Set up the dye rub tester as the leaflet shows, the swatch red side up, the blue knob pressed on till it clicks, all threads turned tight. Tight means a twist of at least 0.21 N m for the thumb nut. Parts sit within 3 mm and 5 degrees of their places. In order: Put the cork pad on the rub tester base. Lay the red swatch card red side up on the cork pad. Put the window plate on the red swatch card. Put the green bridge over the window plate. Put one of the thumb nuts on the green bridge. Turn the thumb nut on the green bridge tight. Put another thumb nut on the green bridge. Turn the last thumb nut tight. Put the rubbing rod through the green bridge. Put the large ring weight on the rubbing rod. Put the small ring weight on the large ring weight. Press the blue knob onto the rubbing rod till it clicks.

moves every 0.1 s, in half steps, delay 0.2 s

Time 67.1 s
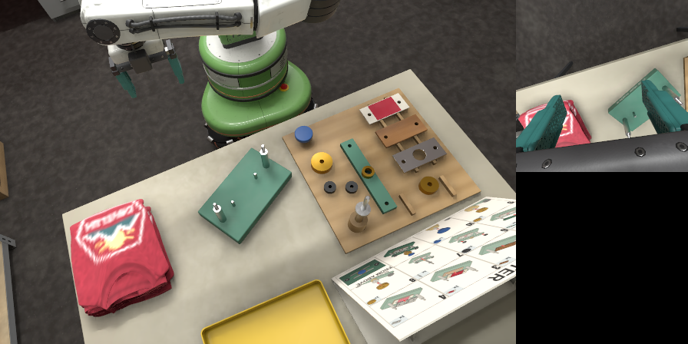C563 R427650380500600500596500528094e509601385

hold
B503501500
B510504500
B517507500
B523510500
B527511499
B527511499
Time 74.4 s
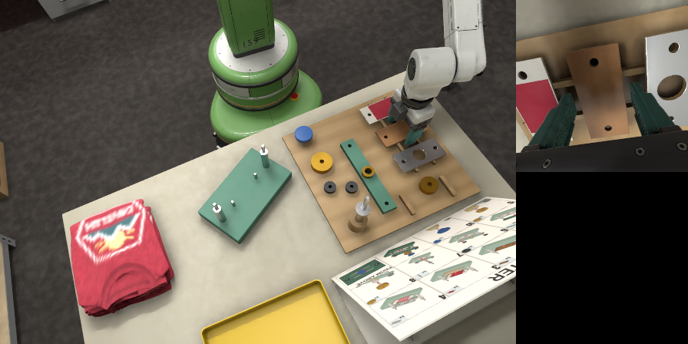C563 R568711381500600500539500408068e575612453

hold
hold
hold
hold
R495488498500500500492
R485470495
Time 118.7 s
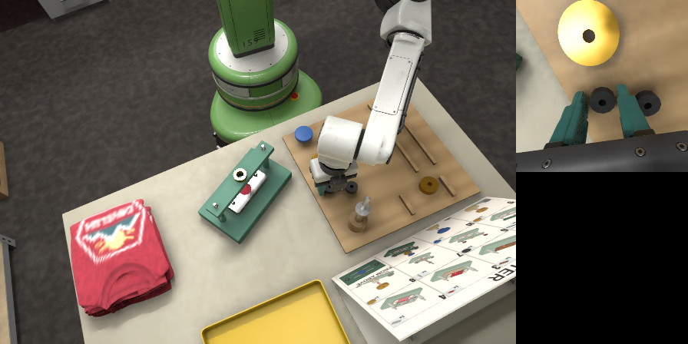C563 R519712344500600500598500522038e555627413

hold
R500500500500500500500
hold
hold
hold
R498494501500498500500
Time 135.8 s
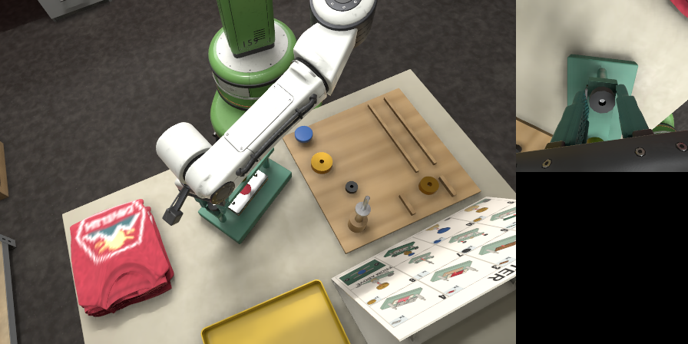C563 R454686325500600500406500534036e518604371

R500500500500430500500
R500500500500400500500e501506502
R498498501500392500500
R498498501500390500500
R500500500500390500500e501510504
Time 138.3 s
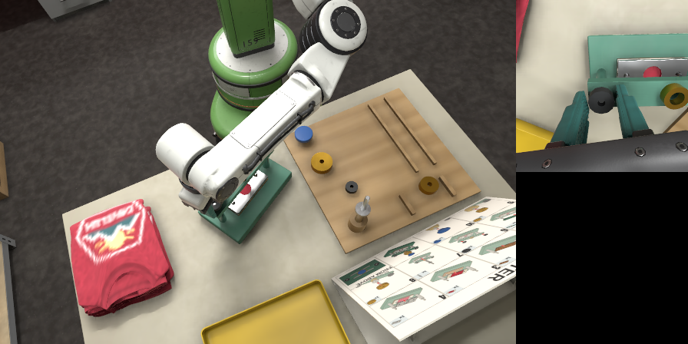C563 R454686325500600500546500589036e517622378

R500500500499414498500
R501498502499458498500
hold
hold
hold
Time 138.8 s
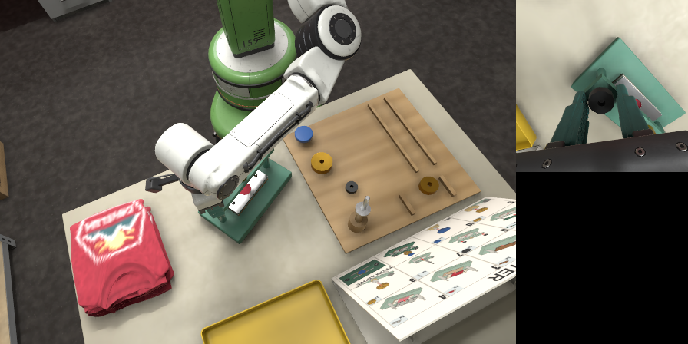C563 R454686325500600500468500595036e515627380

R500500500500500500484
hold
hold
hold
hold
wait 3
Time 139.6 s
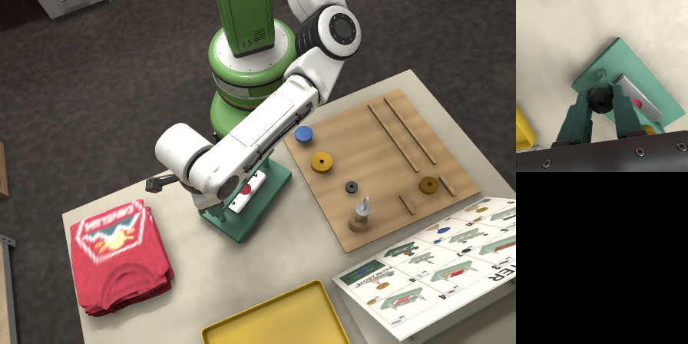C563 R454686325501600500468500595028e515627380

R500498500500526500500
R500498500500570500500
R500498500501600502500e509478490
R498498501500608500500
R500498500500610500500e509474488
R499498503500610500490
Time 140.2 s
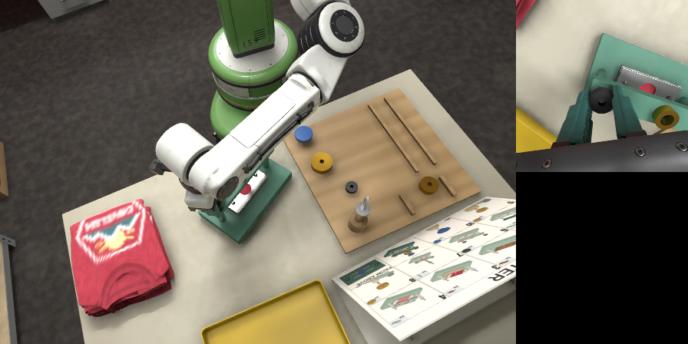C563 R454686325500600500522500598028e516624379

R501498502500610500500
R499498503500610500500e505478490
R499498503500610500500
R499498503500612500500
R501498502500612500500e505478492
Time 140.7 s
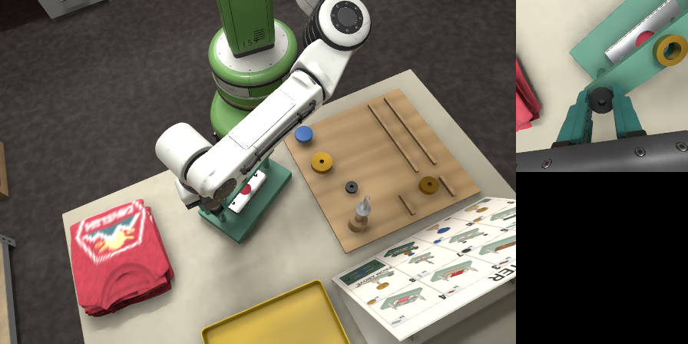C563 R454686324500600499595500531028e518618376

R501498502502610499500
R501500502502610499500
R501500502500610500500e502482493
R501500502500610500500
R501500502500610500500
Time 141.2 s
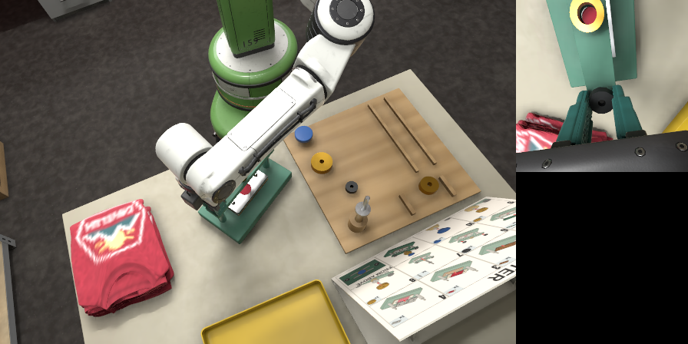C563 R453686324500600500575500434028e518614374

R501500502500612500500e502482493
R501500502500610500500
R503500501500610500500
R503500501500610500500
R503500501500610500500e497484492
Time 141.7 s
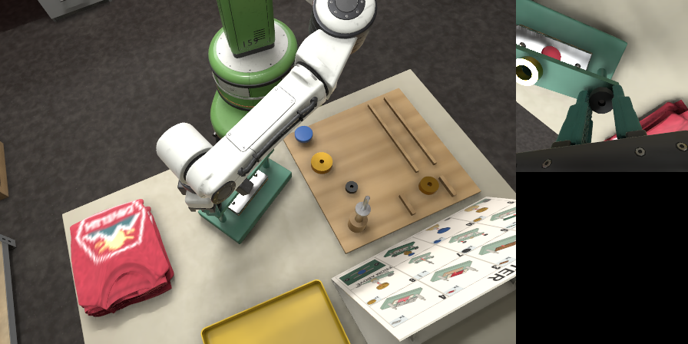C563 R453686325499600500482500402028e519609372

R501500502500612500500
R500500500500612500500
R500500500500610500500e499488496
R502500499500610500500
R502500499500610500500
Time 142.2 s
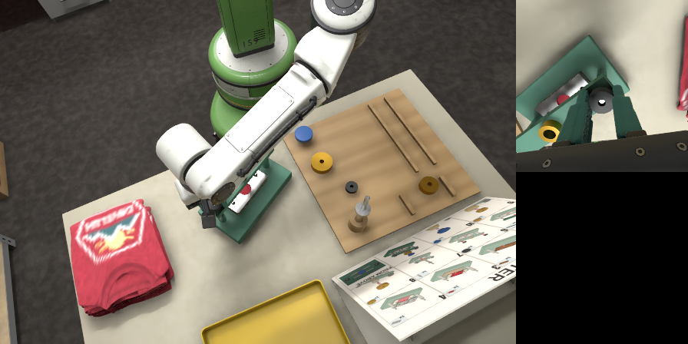C563 R454686325500600501406500466028e518606371

R500500500500586500500e502492499
R500500500500542500500
hold
hold
R500498500500500500510
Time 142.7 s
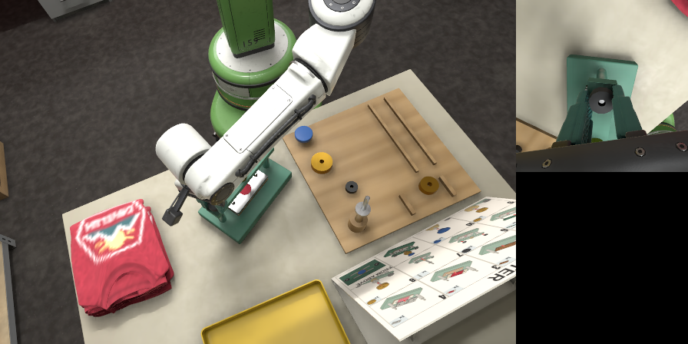C563 R454686325500600501406500534028e518604370

R500498500500500500508
hold
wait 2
R500500500
R500500500500492500500
R500500500500454500500
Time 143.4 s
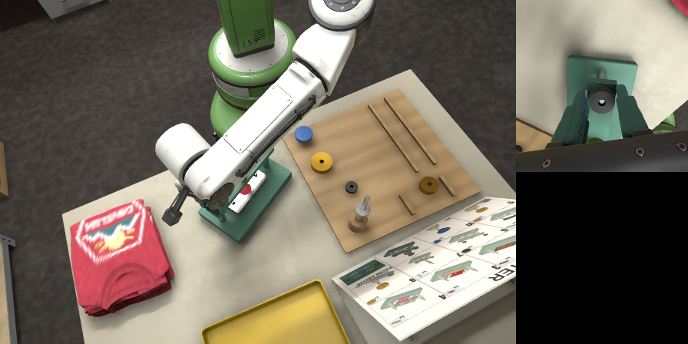C563 R454686325500600500406500535036e518604370

R501500502500414500500e503506503
R501500502500394500500
R498498501500390500500
R498498501500390500500e501508504
R500500500499390498500
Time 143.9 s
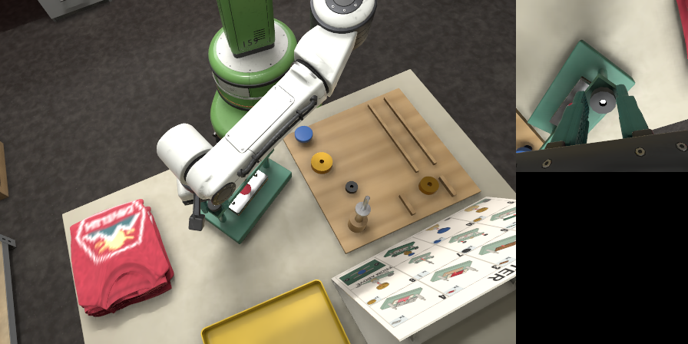C563 R454686325500600501404500472036e518605371

R500500500499388498500
R500500500500388500500e501510504
R500498500500390500500
R500498500500390500500
R501500502500390500500e500514504
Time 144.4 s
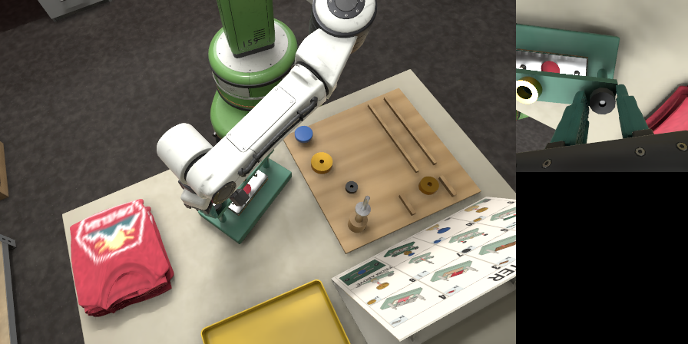C563 R454686325500600500466500406036e519608372

R500500500500390500500
R500500500500390500500
R500500500500390500500e497514503
R500500500500390500500
R500498500500390500500
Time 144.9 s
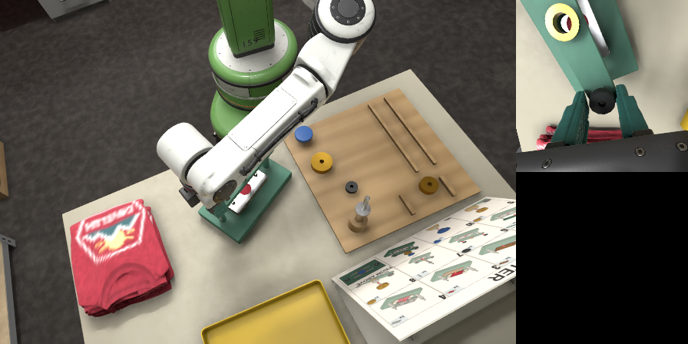C563 R454686325500600500571500430036e519613374

R501500502502388499500e496514506
R500500500502388499500
R500500500499390498500
R498498501500390500500e496520508
R498498501500390500500
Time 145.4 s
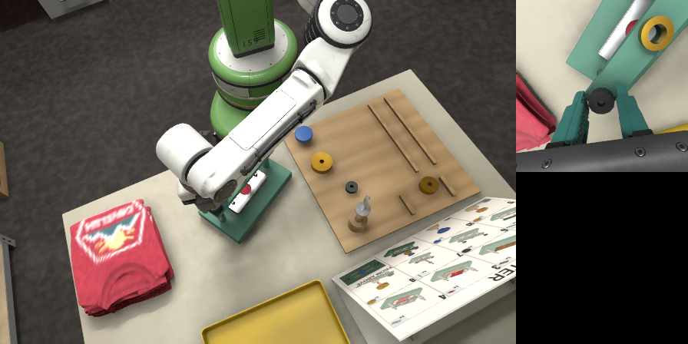C563 R454686325500600500599500516036e518617376

R502500499500390500500e496518508
R501500502500390500500
R500498500499390498500
R498500501500390500500e493522509
R500500500500398500500
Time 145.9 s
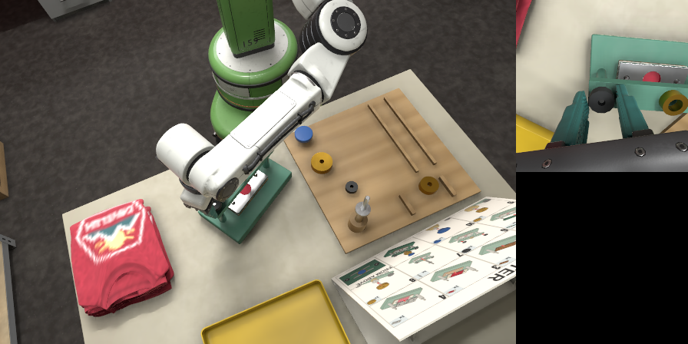C563 R454686325500600500537500593036e517622378

R501500502500436500500
R498498501500476500500
R500498500
hold
R500500500499502498484
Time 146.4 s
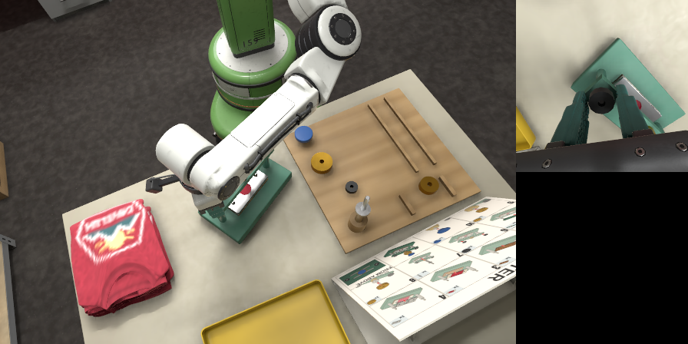C563 R454686325500600501468499595036e515627380

hold
R500500500500500500500
hold
hold
hold
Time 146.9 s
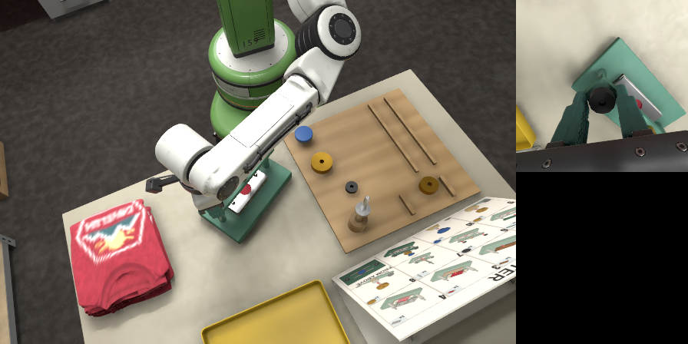C563 R454686325500600500468500595033e515627380

R500498500500508500500
R500498500500546500500
R500498500498588501500e509478490
R498498501498606501500
R500498500500610500500
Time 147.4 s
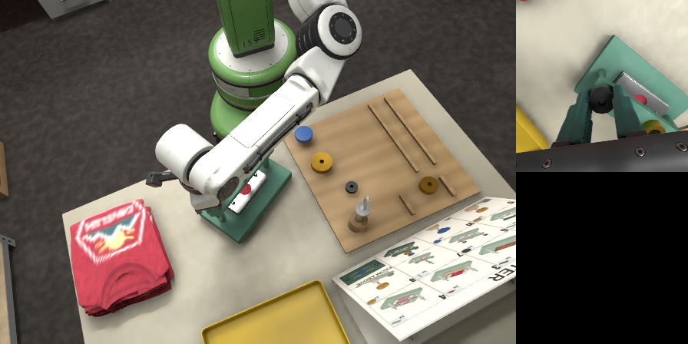C563 R454686325500600500491500600029e515626380

R498498501500610500500e507476489
R499498503500610500500
R499498503500610500500
R501498502500610500500e507478491
R501498502500612500500
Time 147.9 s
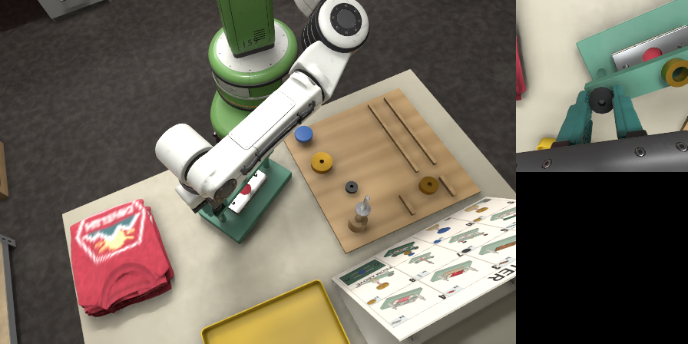C563 R454686324501600500574500567029e517620377

R501498502501612502500
R499498503501610502500e504480492
R501498502500610500500
R501498502500610500500
R501498502500610500500e502482493
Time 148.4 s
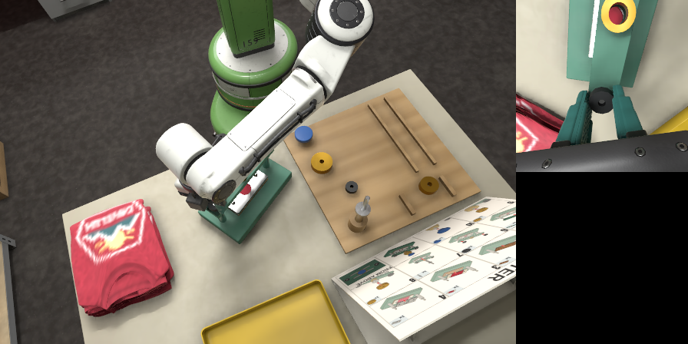C563 R454686324500600499595500470029e518614375

R501500502500610500500
R501500502500610500500
R501498502500610500500e500484494
R503498501500612500500
R503498501500612500500
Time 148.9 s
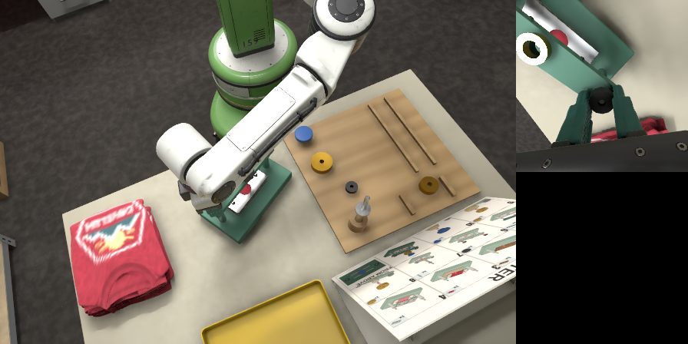C563 R453686325500600500513500401029e519610373

R503498501500610500500e500486494
R503500501500610500500
R500500500500610500500
R502500499500610500500e498486494
R502500499500610500500
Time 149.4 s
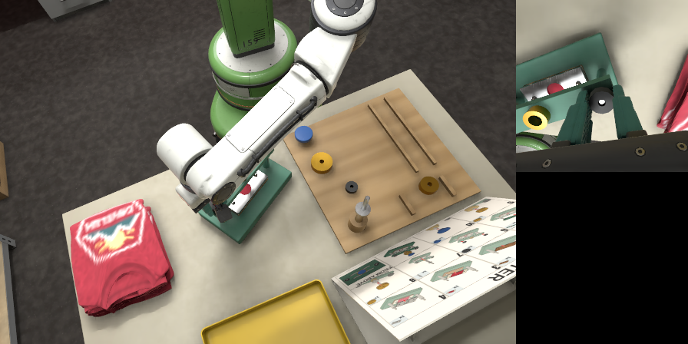C563 R453686325499600500428500431029e518607372

R502500499500610500500
R500500500500604500500e499490498
R500500500500566500500
hold
hold
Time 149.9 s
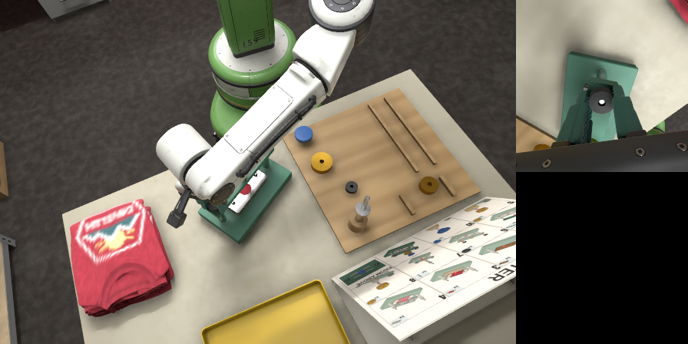C563 R454686325500600501405500531029e518604371

hold
R500498500500500500510
R500498500500500500508
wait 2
R500500500500476500500
R500500500500436500500
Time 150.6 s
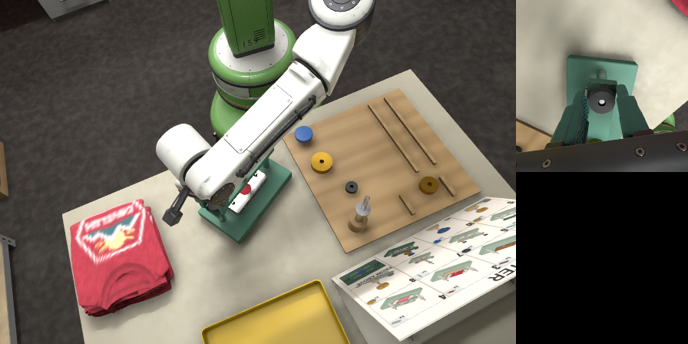C563 R454686325500600500406500535037e518604370

R500500500500408500500e503506503
R500500500500398500500
R500498500500398500500
R499498503500398500500e501508504
R499500503499398498500
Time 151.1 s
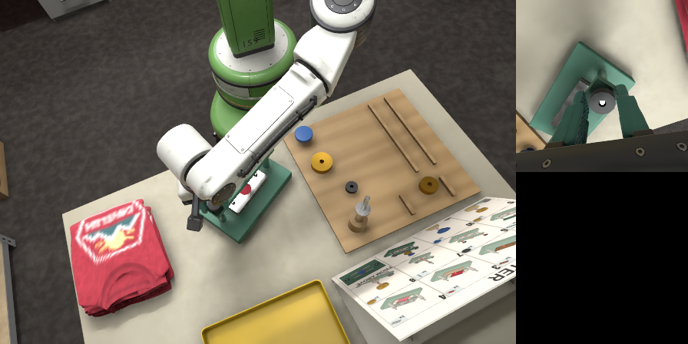C563 R454686325500600500403500475037e518605371

R500500500499396498500
R500500500500396500500e501508502
R500500500500398500500
R500498500500398500500
R500500500500398500500e500512504
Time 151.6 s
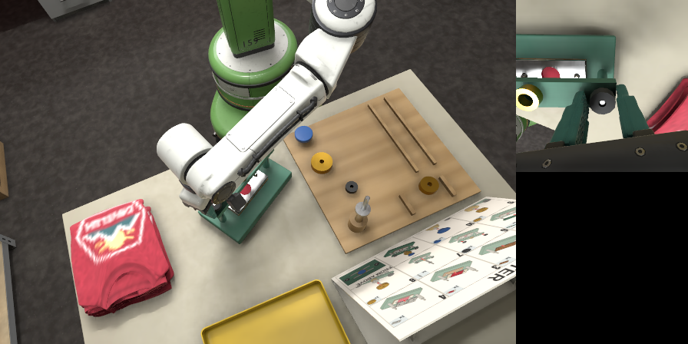C563 R454686325500600500465500406037e519608372

R500500500500396500500
R498498501500396500500
R501500502500398500500e500512504
R500500500500398500500
R500500500500398500500
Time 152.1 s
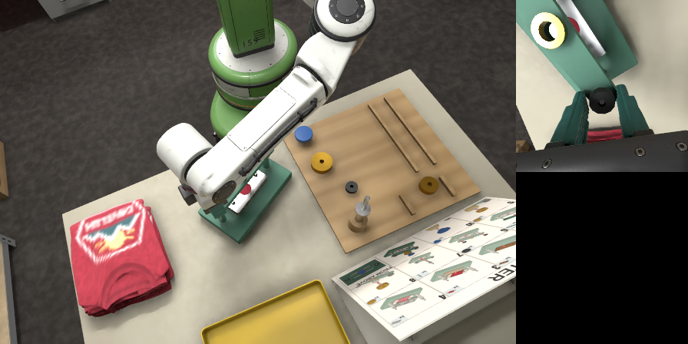C563 R454686325500600500549500413037e519612374

R500500500500396500500e498516505
R502498499500396500500
R500498500500398500500
R501500502502398499500e496514506
R498500501500398500500
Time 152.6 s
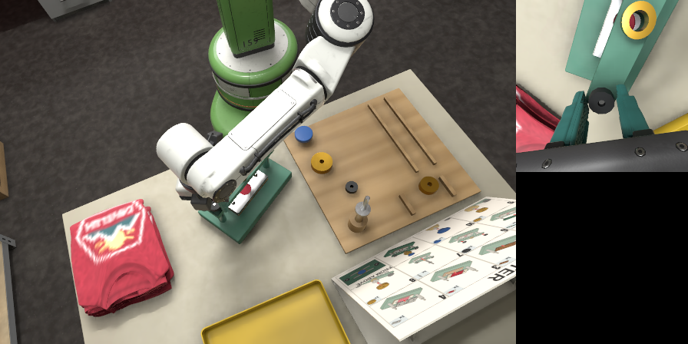C563 R454686325500600499600500501037e518616375

R500500500500398500500
R500500500500396500500e496518508
R501498502500396500500
R500498500500398500500
R500500500500420500500
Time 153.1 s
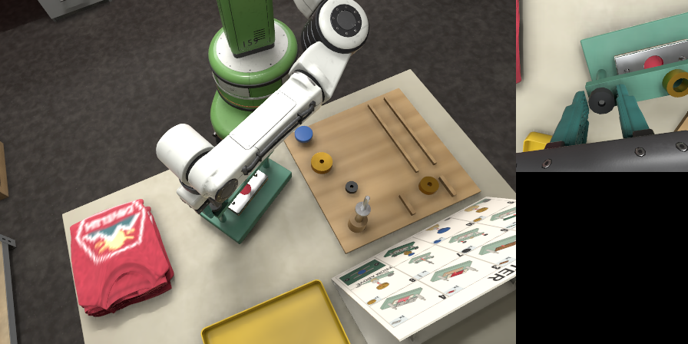C563 R454686325500600500564500577037e517621377

R500500500500462500500
hold
hold
hold
R498500501499500498481
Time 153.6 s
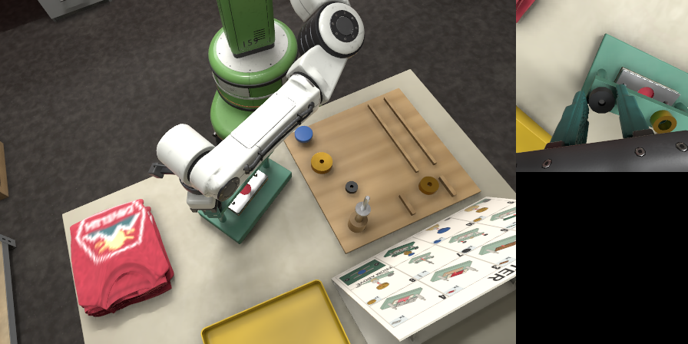C563 R454686325500600500504500600037e516625379

Re500492496
R500498500500500500500
R502498499
hold
hold
R501500502500522500500
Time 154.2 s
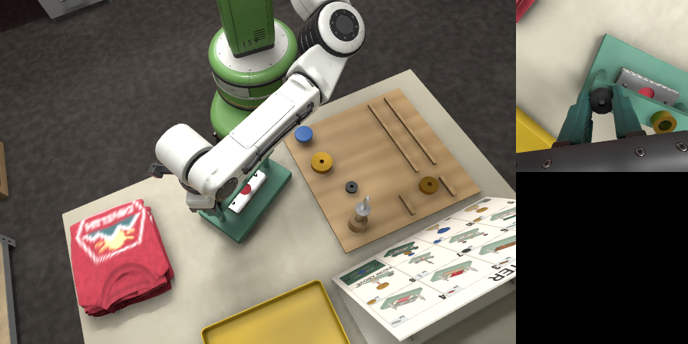C563 R454686325500600500504500600027e516624379

R501500502500564500500
R500500500500592500500e505480492
R500500500500602500500
R501500502500604500500
R501500502500602500500e505480492
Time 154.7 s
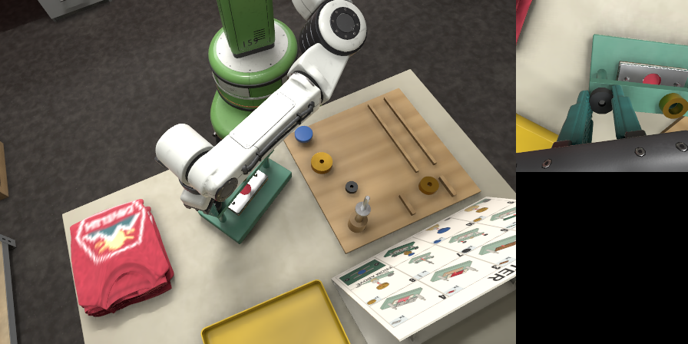C563 R454686325500600500543500590027e517622378

R501500502500602500500
R501500502500602500500
R501500502500602500500e504480492
R501500502500602500500
R501500502500602500500
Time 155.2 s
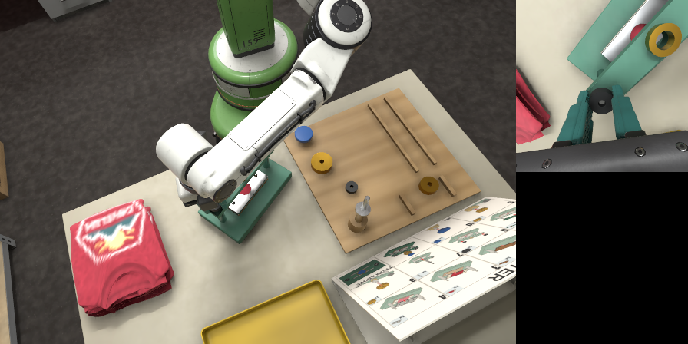C563 R454686325500600500597500526027e518617376

R501500502500602500500e504484494
R501500502500602500500
R501500502500602500500
R501500502500604500500e502482493
R501500502500604500500
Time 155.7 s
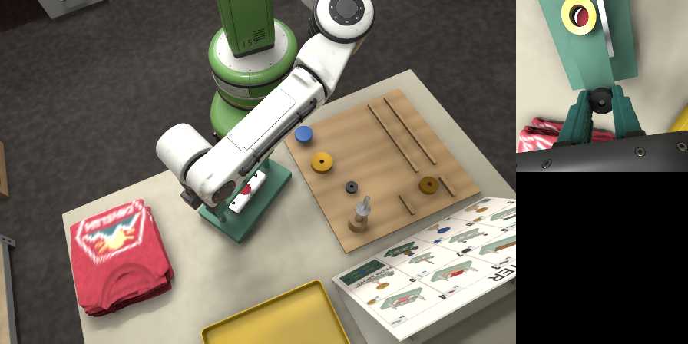C563 R454686325500600500570500429027e518612374

R501500502500602500500
R501500502500602500500
R501500502502602499500e498486494
R501500502502602499500
R501500502500588500500
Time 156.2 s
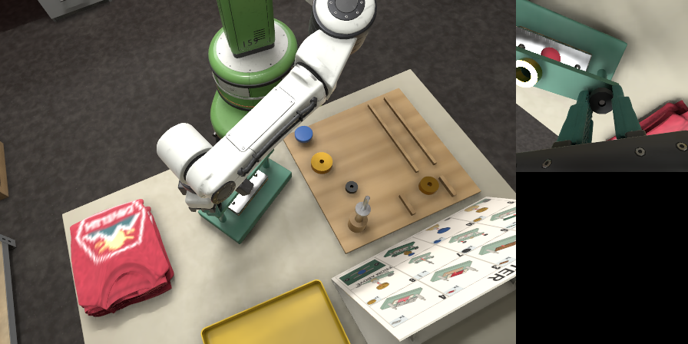C563 R454686325500600499482499402027e519609372

R501500502500564500500
R501500502502546499500e499492498
R501500502502540499500
R501500502500540500500
R501500502500540500500
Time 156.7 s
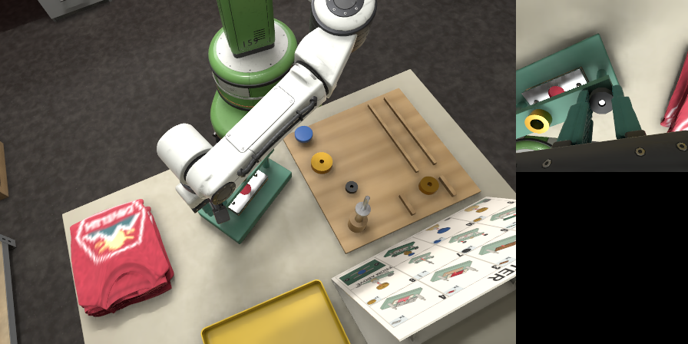C563 R454686325500600500422500438027e518607372

R501500502500534500500
R501500502500524500500
R501500502500518500500
R500500500500500500500
hold
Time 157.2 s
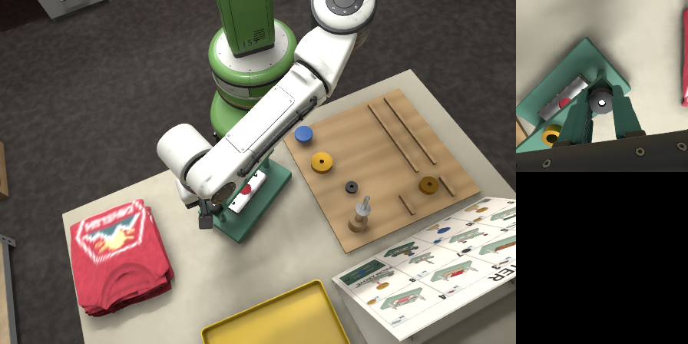C563 R454687325500600500407500463027e518606371

hold
hold
hold
R500500500500506500500
R500500500500512500500
R500500500500510500500
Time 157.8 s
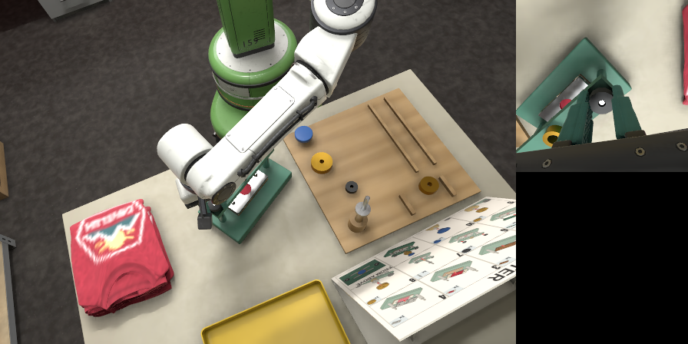C563 R454687325500600500406500465027e518606371

R500500500500506500500
hold
hold
R500500500500502500517
hold
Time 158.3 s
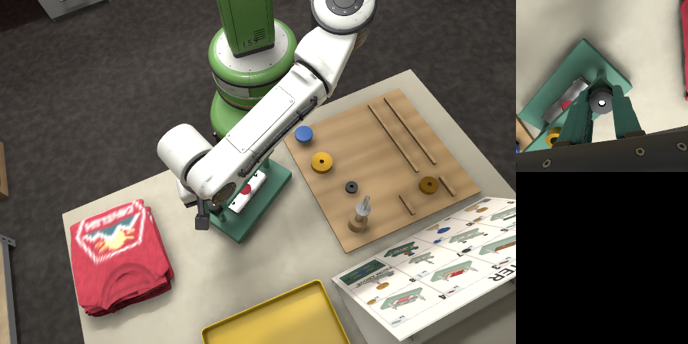C563 R454687325499600500405499470027e518606371

hold
hold
hold
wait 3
R503486501
R505464502500498500500
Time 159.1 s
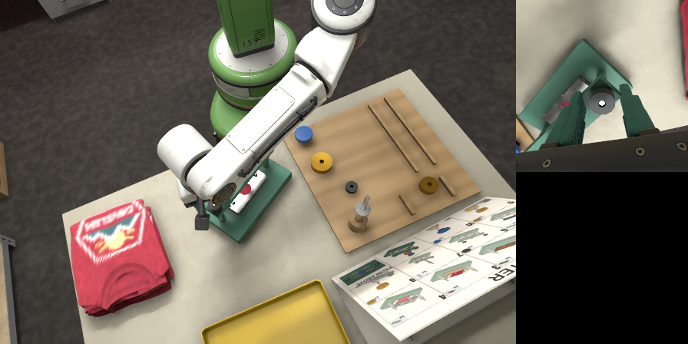C563 R454687325499600500404499471044e518606371

R519456506500488500500
R542466510500474500500
R560482512500466500500e554488520
R565496514500462500500e553492523
R566504516500462500500
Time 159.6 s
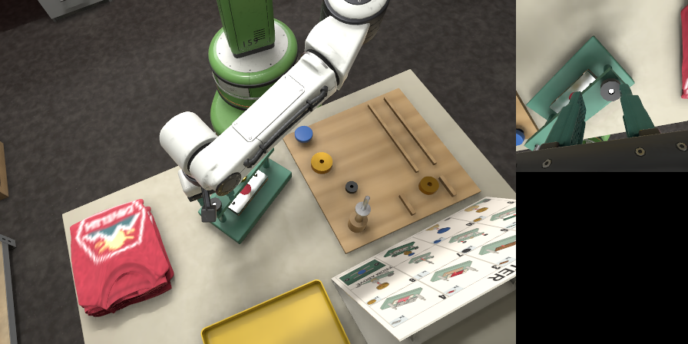C563 R457680325499600500406499465044e524603373

R566508516502462499500
R566512516502462499500
R563516515500462500500
R563516515500462500500
R563516515501462497500e540506534
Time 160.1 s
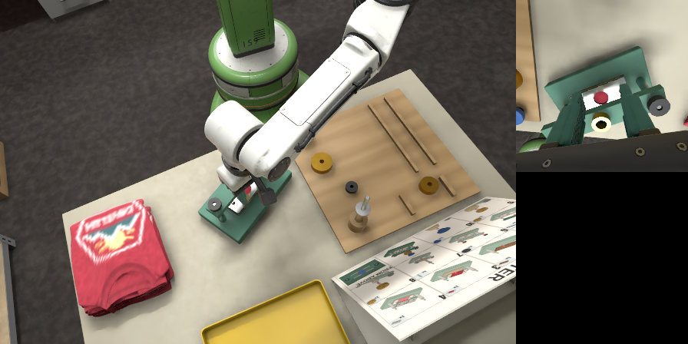C563 R474680329499600500424499435044e539604381

R563518515502464499500e538506535
R562520513500464500500e535512536
R563522515500462500500e533512537
R561522516500462500500
R562522513500462500500
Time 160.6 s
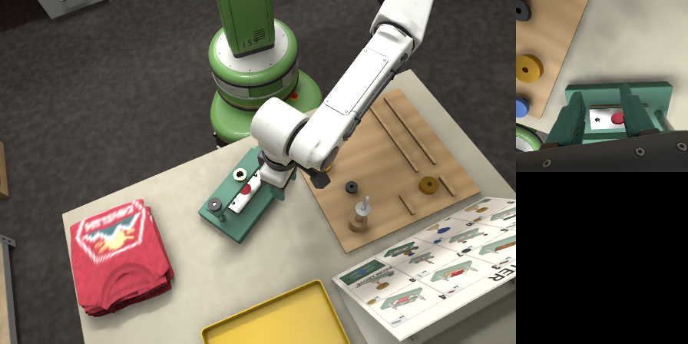C563 R493685334500600500455500411044e550607391

R562522513500462500500
R561524516502462499500
R561524516502462499500
R561526514499462498500
R561528514499464498500e519510534
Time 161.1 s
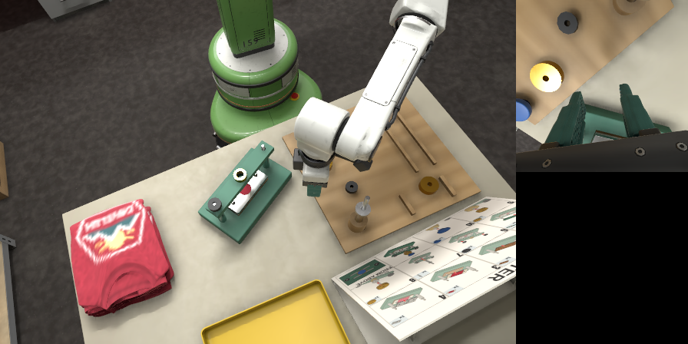C563 R510692338500600500490500401044e558611402

R560530512500464500500
R558530513500466500500
R549530512500474500500
R538528510
R524520506
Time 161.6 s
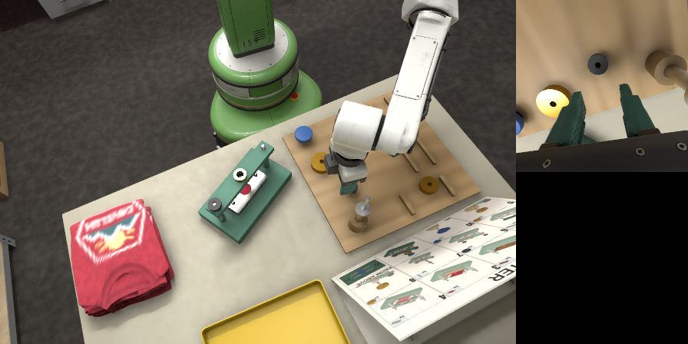C563 R527700342500600500524500403044e562615412

R510510503
hold
hold
hold
R500512500
